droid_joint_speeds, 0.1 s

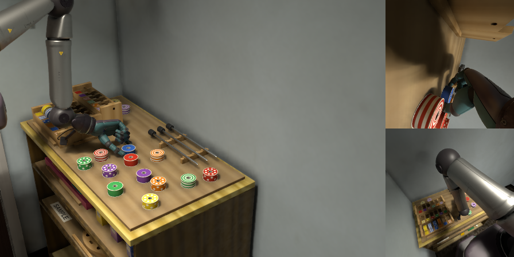R joints -16 76 -8 116 26 -66 -56, 501 -56 26, 37 -73 -58, 86 50 -7, 28, tips 15 17 125, 15 76 126, 7 43 74, -10 40 66, -21 39 60. Torso joints 721. Base. Camera -114 -1224 784, 54 70 -46, 79 -61 0

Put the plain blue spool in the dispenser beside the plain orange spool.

[0.00, -0.03, 0.00, 0.02, 0.00, 0.01, 0.00, 0.87, 0.000, -0.016, 0.001, 0.000, 0.021, -0.009, 0.000, 0.000, 0.000, 0.000, 0.000, 0.000, 0.000, 0.000, 0.000, 0.000, 0.000, 0.000, 0.00]
